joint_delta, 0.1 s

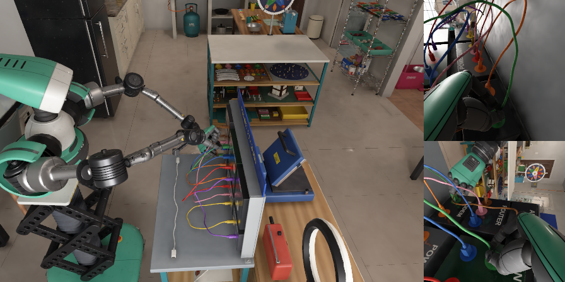R joints 113 16 -116 76 91 -18 -39, 669 64 1047, 76 0 -65, 0 100 0, 0, tips 16 39 123, 17 54 124, 7 44 67, -10 40 59, -21 40 54. L joints 95 45 -126 70 17 20 11, 665 235 845, 77 0 -64, 0 100 0, 0, tips 16 -37 125, 17 -53 126, 7 -44 74, -10 -40 66, -22 -39 60. Torso joints 263. Base. Camera 566 -890 1840, 6 78 -62, 100 -6 2

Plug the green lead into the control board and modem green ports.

R469492525454541490426500t502521491i504480490m500500497r500501498l500501499 L488476501455503520508500t502472488i505527487m500500498r500500498l501500498 B500500500
